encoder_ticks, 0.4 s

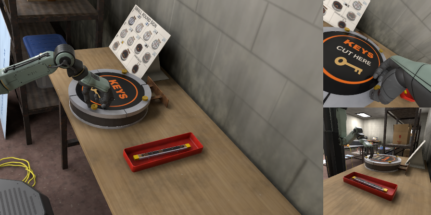R joints 15 -10 126 0 -79 -1, 481 -83 101, 0 0 -100, 97 -23 0, 35, tips 19 28 149, 31 82 150, 9 83 150, -13 48 79. Torso joints 708. Base. Camera 76 -1087 908, 48 65 -59, 86 -49 16
2214,1929,3485,2053,1150,2035,35,19,28,149,31,82,150,9,83,150,-13,48,79,708,0,0,2048

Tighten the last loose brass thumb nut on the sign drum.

2238,1989,3429,2072,1143,2015,33,19,31,148,31,83,150,9,83,150,-13,48,80,708,0,0,2048
